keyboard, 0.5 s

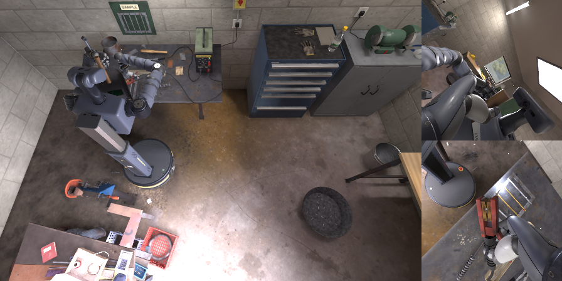R -629 1297 1146, 64 76 8, -76 64 -8, 23, tips 15 27 124, 21 65 126, 4 65 125, -12 59 121, -27 61 109. L -718 957 981, 18 -24 -95, -98 0 -18, 21, tips 15 -28 124, 22 -65 125, 4 -65 125, -13 -64 122, -28 -61 108. Base. Camera 2280, -1 91 41, 100 1 0

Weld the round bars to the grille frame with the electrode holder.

R> a2 f2 x15 L> x15
